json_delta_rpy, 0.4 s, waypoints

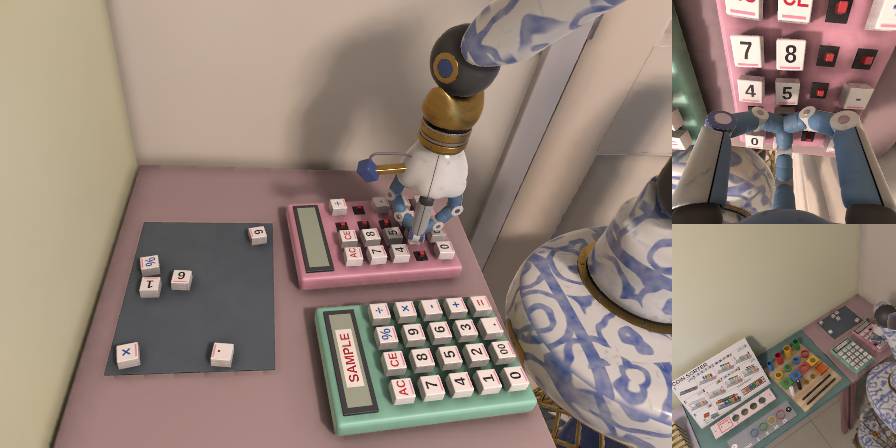R 341 -105 41, 0 0 -100, -36 -93 0, 0, tips 0 -7 132, 6 3 132, -6 4 132. Base. Camera 561 385 505, -16 -73 -67, -99 11 11

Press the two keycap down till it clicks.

{"arm": {"position": {"x": 11.9, "y": 2.6, "z": 11.6}, "rotation": {"roll": 0.0, "pitch": 0.1, "yaw": 0.1}, "thumb": {"thumb_x": 0.0, "thumb_y": 7.2, "thumb_z": -4.0}, "index": {"index_x": -9.7, "index_y": -5.2, "index_z": -6.8}, "middle": {"middle_x": 10.1, "middle_y": -6.8, "middle_z": -6.9}}, "base": {"forward": 0.1, "left": -0.1, "turn_left": 0.0}}
